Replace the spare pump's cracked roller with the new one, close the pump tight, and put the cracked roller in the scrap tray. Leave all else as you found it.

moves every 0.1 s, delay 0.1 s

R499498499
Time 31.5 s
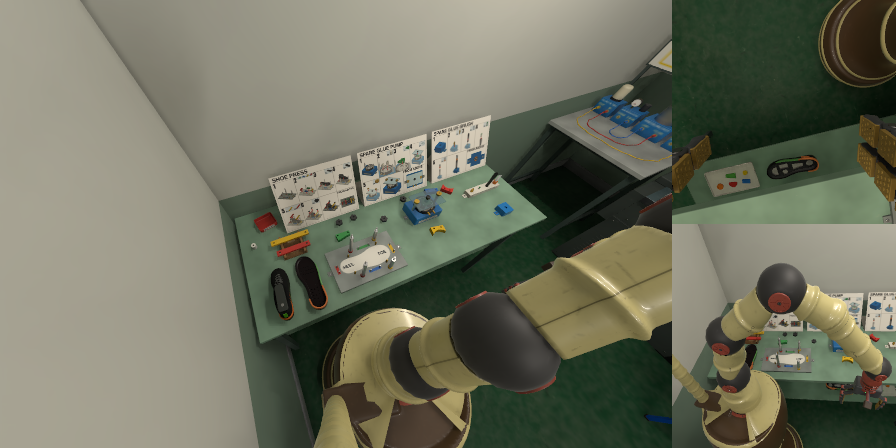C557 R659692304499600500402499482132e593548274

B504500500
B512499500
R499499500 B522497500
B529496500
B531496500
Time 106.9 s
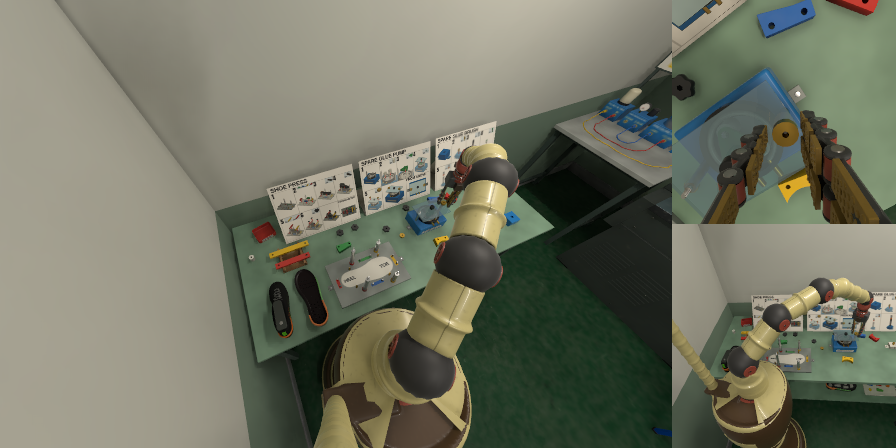C557 R631718424500600501598500480033e589599340

hold
R499497498500500499500
hold
hold
R499499499500500500488
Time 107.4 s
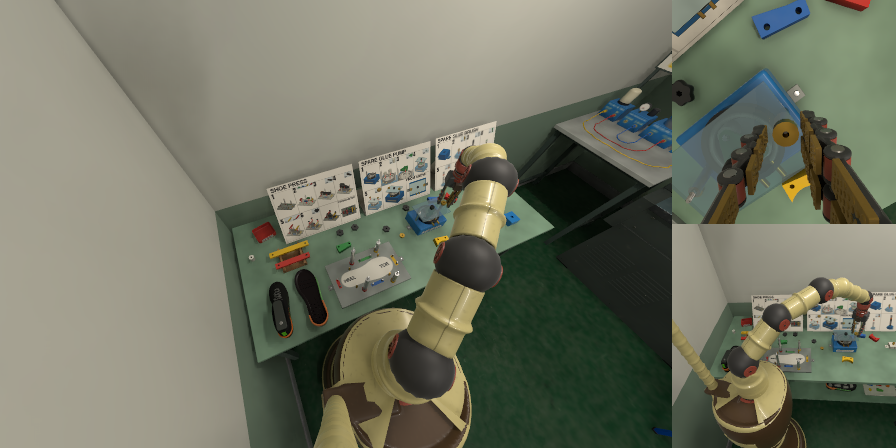C557 R631717424501600500598499480033e589598340

hold
R500498498
hold
R499497498
hold
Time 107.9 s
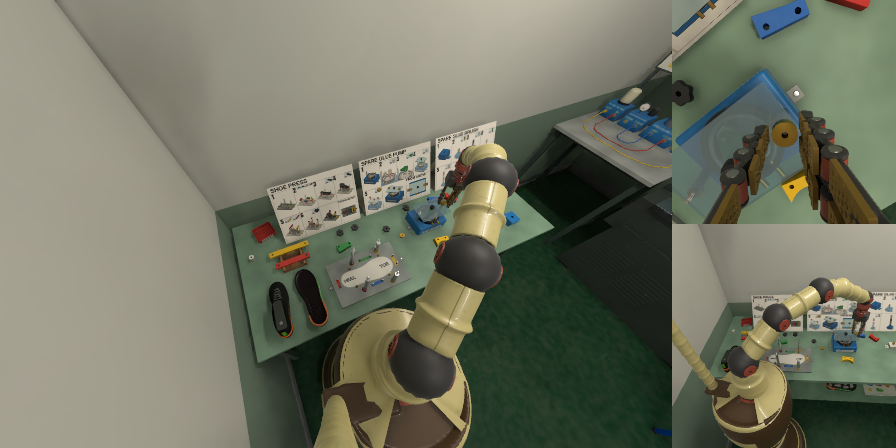C557 R631718424501600500598499480027e589599340

hold
hold
R498498499500487500494
R498498499500463500500
R498498498500446501500
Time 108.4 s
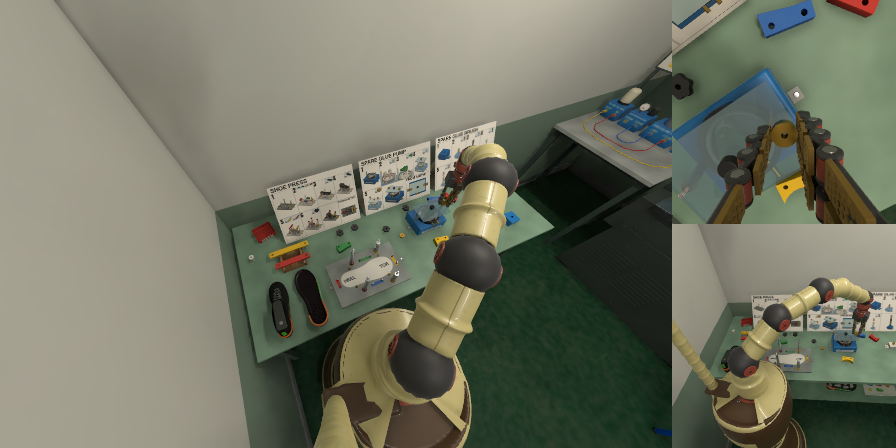C557 R631718424501600500600499494024e589599340

R498498498499440501500
R498498498499440500500
R498498498499440500500
R497498498499439501500
R497498498499439501500
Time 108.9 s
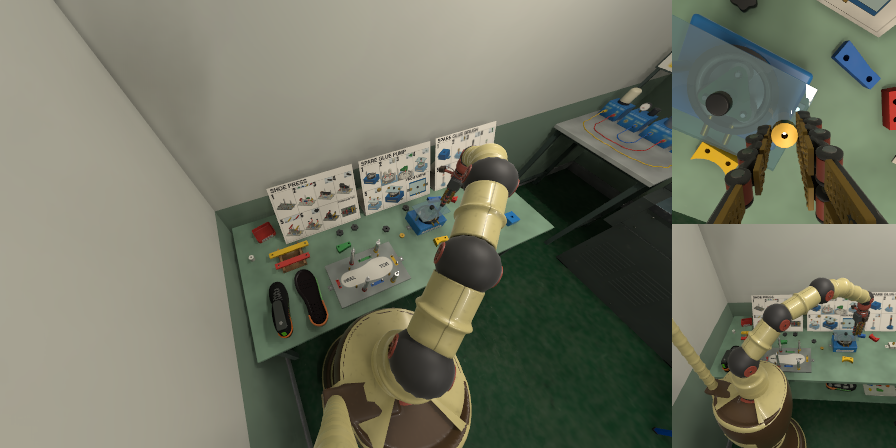C557 R631718424500600501552499585024e589599340

R497498498499440501500
R497498498499440501500
R497498498499439500500
R497498498499439500500
R497498498498440500500
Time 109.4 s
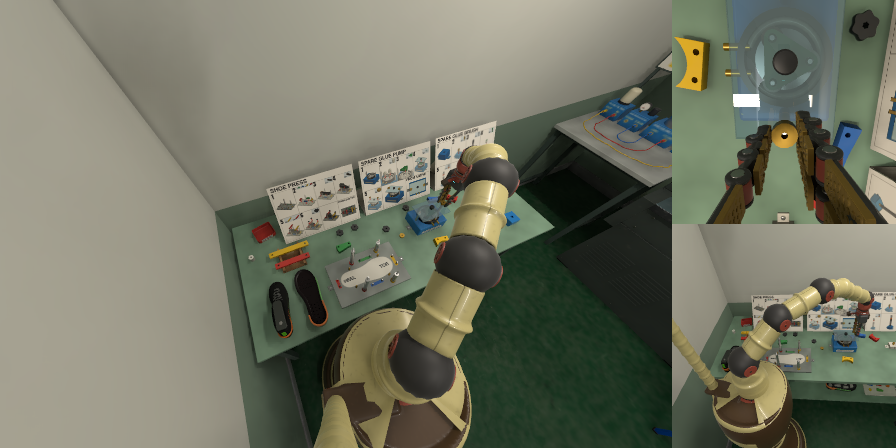C557 R631718424500600501447499584024e589599340

R497498498498440501500
R497498497498439501500
R497498497499439500500
R497498497499439500500
R497498497499440500500
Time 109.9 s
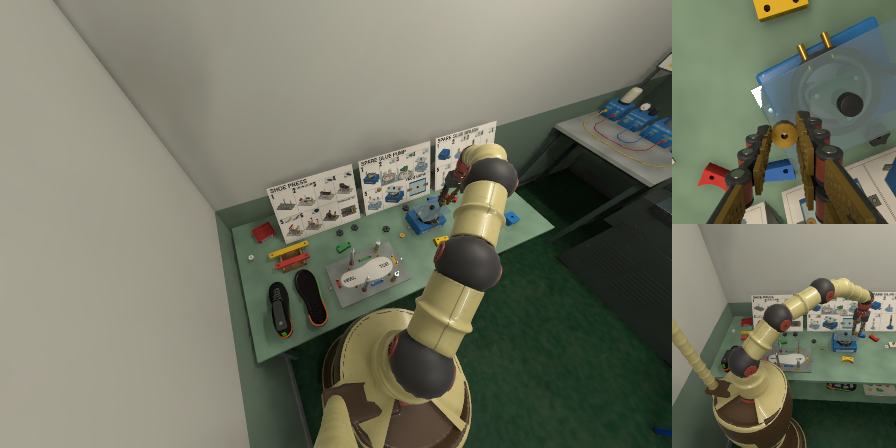C557 R631718424500600500401500490024e589599340

R497498497499440500500
R497498497498439500500
R497498497498439500500
R497498497498440500500
R498498497499440501500
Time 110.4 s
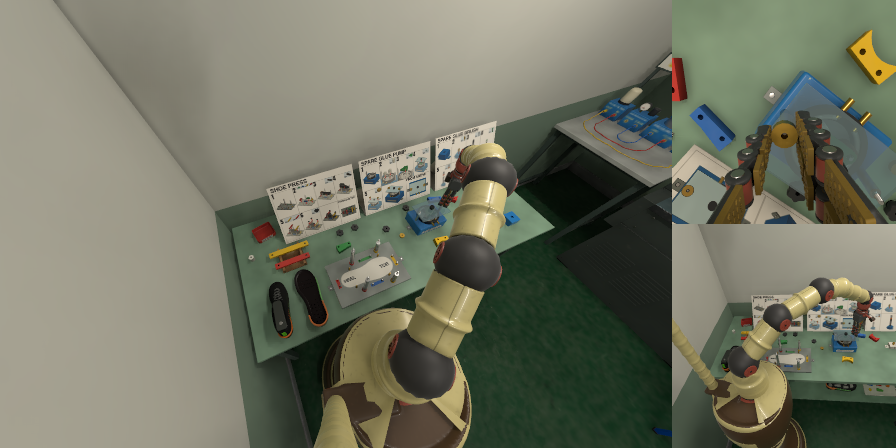C557 R631718424501600500465500407024e589599340

R498498497498439501500
R498498497498439500500
R498498497499440500500
R498497497499453500500
R498498497499476500500
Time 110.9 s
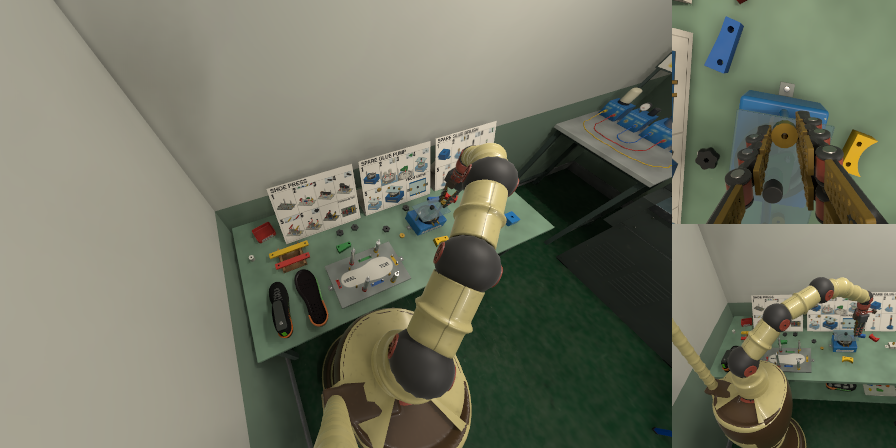C557 R631717424501600501566500425024e589598340

hold
hold
R498498497499500500514
R498498497499500500509
hold
hold
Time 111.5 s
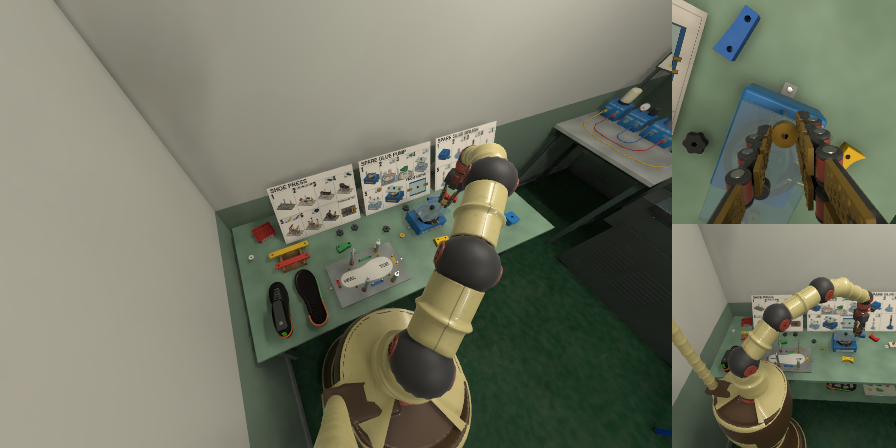C557 R631718424501600500575499433027e589598340

hold
R500498499
R500498499501504500500
R500497499501524500500
R499497498501546500500
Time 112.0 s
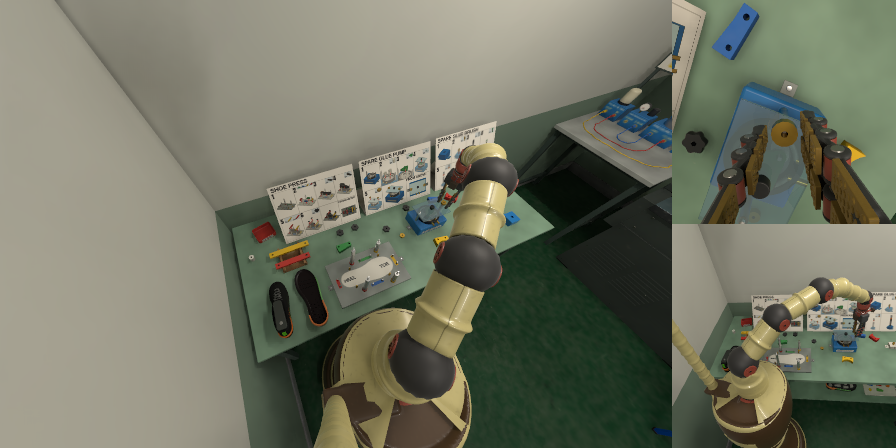C557 R631718424501600500573500432033e589598340

R499498498501558500500
R499498499501560500500
R499498499500560500500
R499498499500559500500
R499498499501559500500
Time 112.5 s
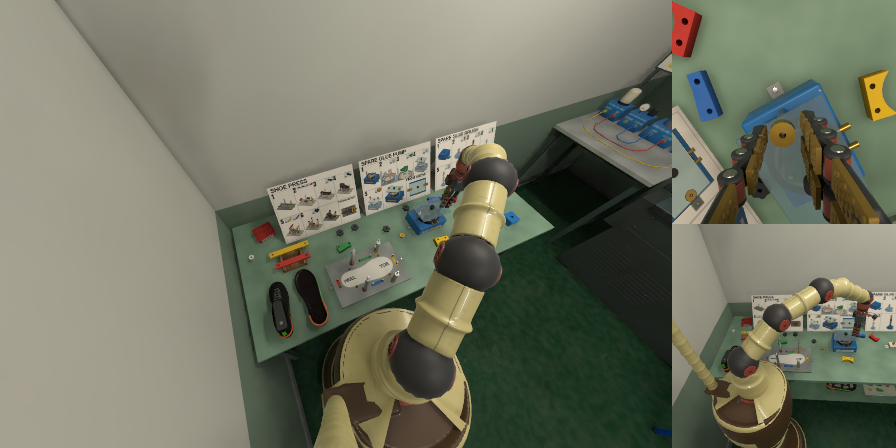C557 R631717424500600499483500402033e589599340

R499498498501560499500
R499497498501560499500
R499497498501560500500
R499498499501560500500
R499498498500559500500
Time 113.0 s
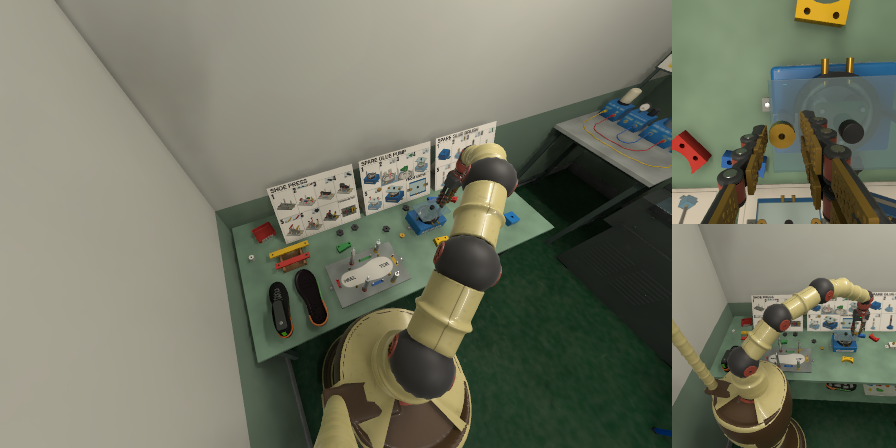C557 R631717424500600499404500471033e589599340

R499498499501559500500
R499498498501560500500
R499498498501560500500
R499497499501560500500
R499498499501560500500
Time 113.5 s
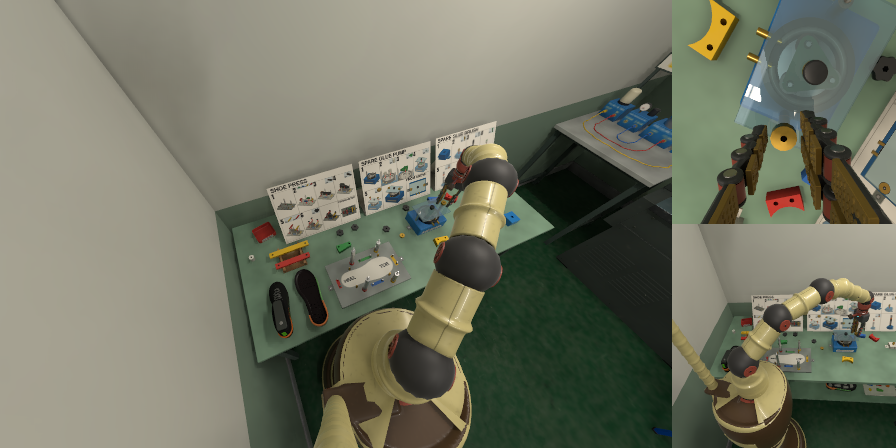C557 R631717424499600500432500573033e590599340

R499498498501559500500
R499498498501559500500
R499497499501560500500
R498498499501560500500
R498498498501560500500
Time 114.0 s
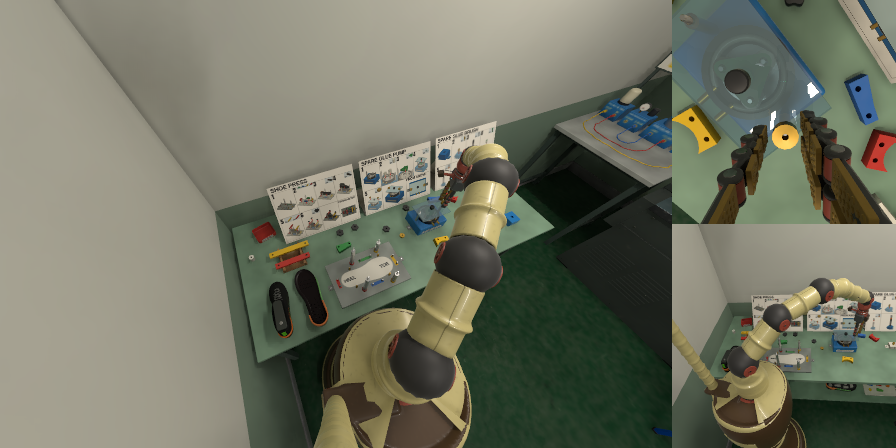C557 R632717424499600501535500594033e590599340

R499498498500559500500
R499498498500559500500
R499498499501560500500
R499498499501556499500
R499497498501535499500
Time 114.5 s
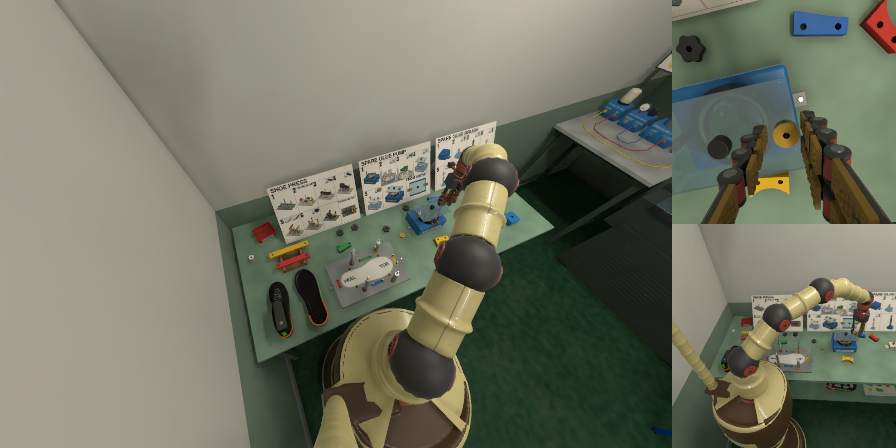C557 R631718424500600501599500511033e589599340

R499498498500513500500
R499498499500502500500
hold
R499498498500499500488
R499497498
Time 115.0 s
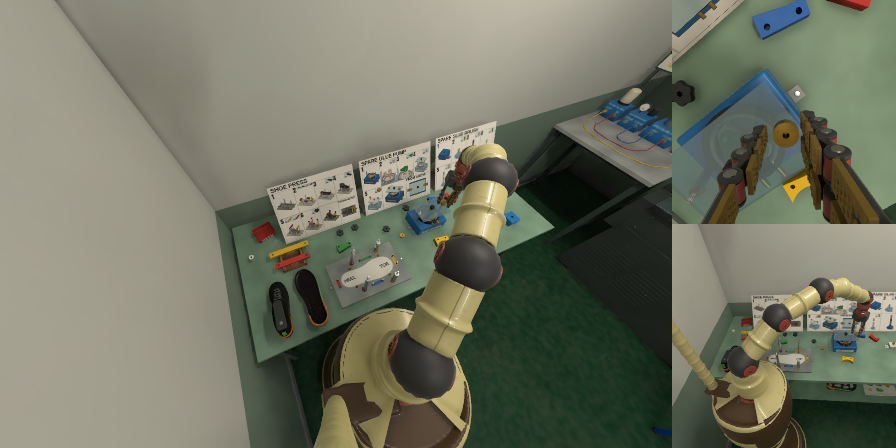C557 R631718424500600500598500479033e589599340

hold
hold
hold
hold
hold
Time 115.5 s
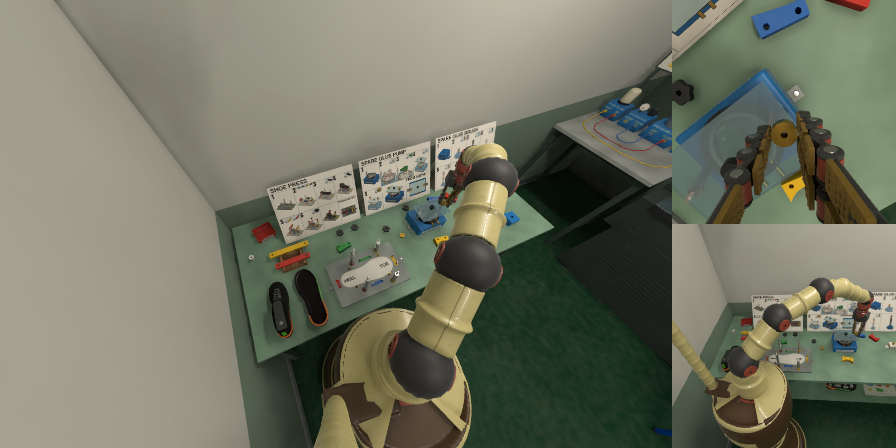C557 R631717424500600500598500480025e589599340

R498498499500500500494
R498498499500496500500
R498498499500475500500
R498498498500453500500
R498498498500442500500
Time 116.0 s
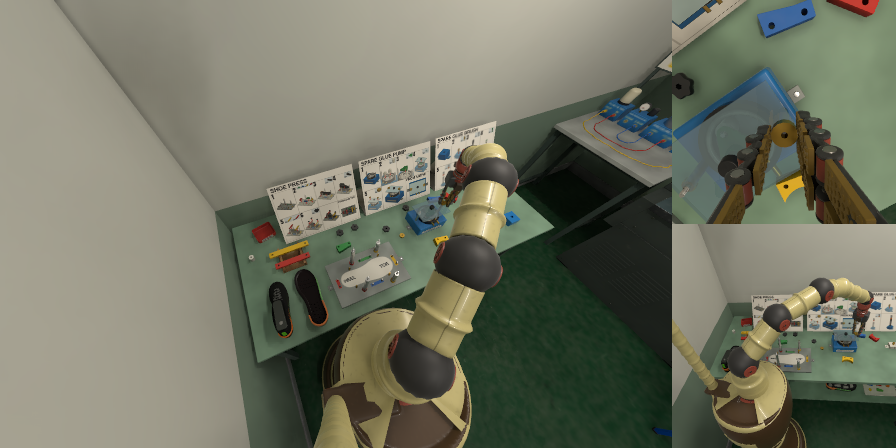C557 R631717424500600500600500495024e589599340

R498498499499439500500
R498498499499439500500
R497497498499439501500
R497497498499439501500
R497497498499439501500
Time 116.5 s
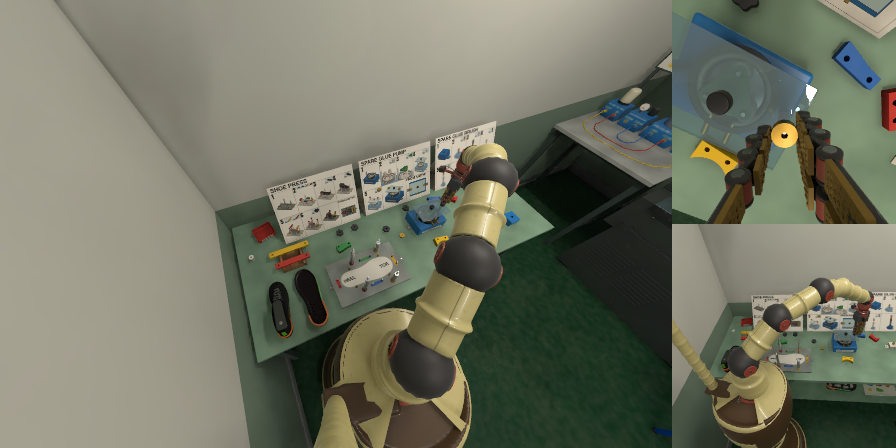C557 R631717424500600500541500591024e589599340

R497497498499439501500
R497496498499439501500
R497496498499439501500
R497496498499439500500
R497496498499439500500
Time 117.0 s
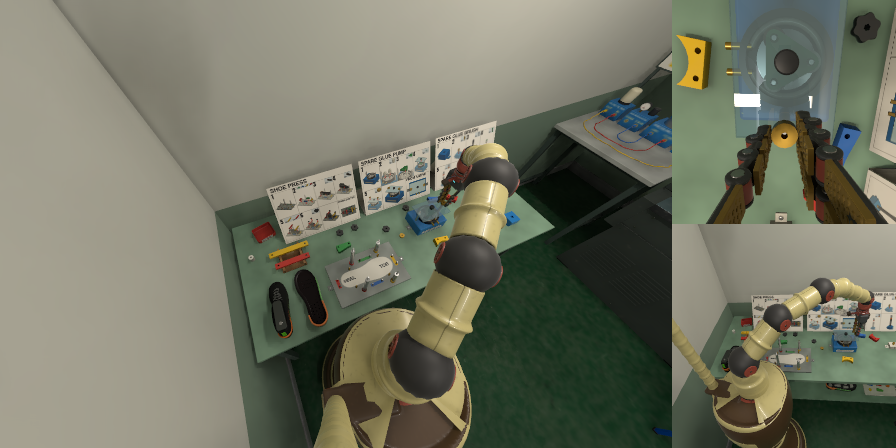C557 R631717424499600500436500577024e589599340

R497496498499439501500
R497497498499439501500
R497497498499443500500
R497497497499464500500
R497498497499486500500
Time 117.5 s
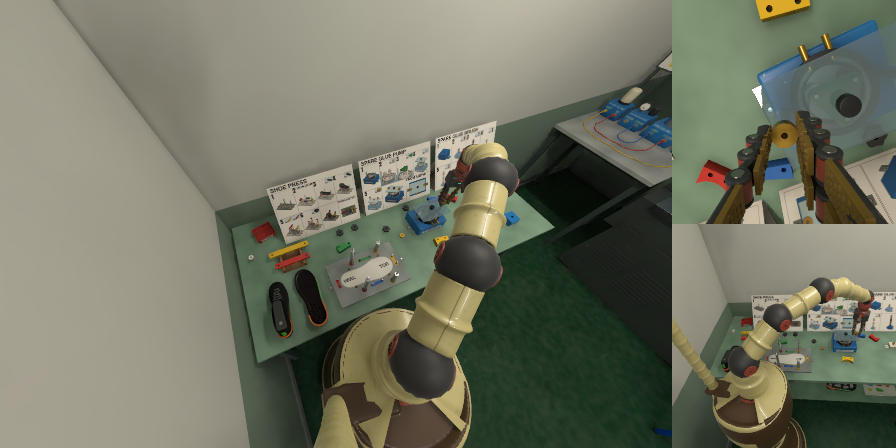C557 R631717424500600500401500489024e589598340

hold
R498498497
R498496497
R498488497500501501500
R498478494500503501500
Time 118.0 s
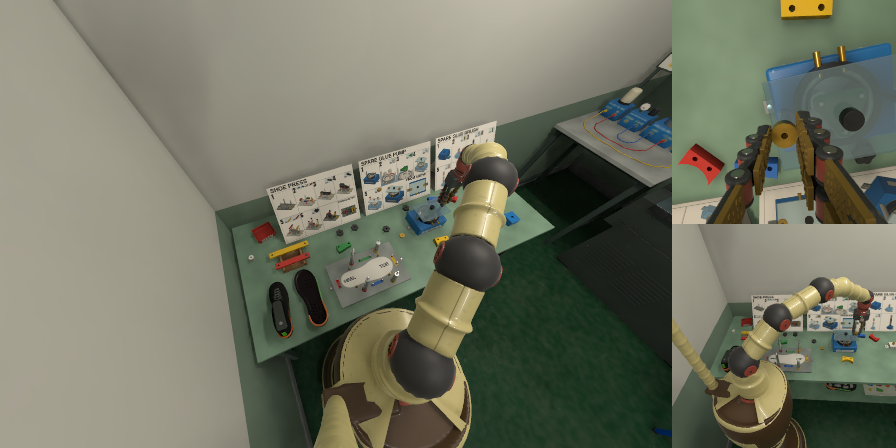C557 R631716424501600499403501477024e589598340

R499469483500506501500
R501468471500509500500
R503477458500512500500
R504489448499513501500
R504497444499513501500
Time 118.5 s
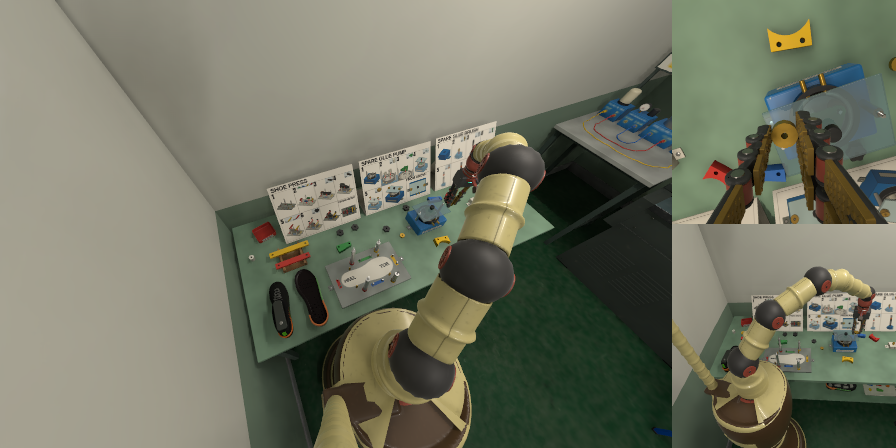C557 R633704410500600500400500492024e588584332

R503500445499513500500
R502508447499513500500
R502517450499513500500
R502529457499513500500
R502538466500513500500
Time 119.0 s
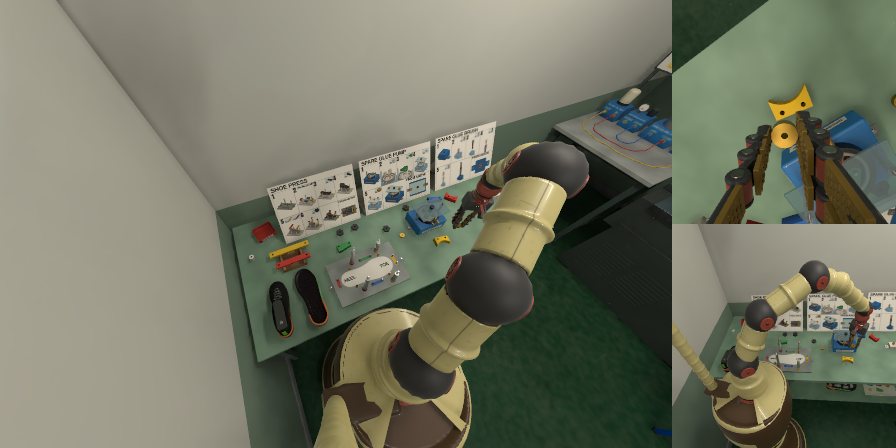C557 R635710384499600500401500517024e590572319

R500546475500512500500
R500549481500512500500
R499550487500513500500
R499548492500512499500
R499539495501508499500
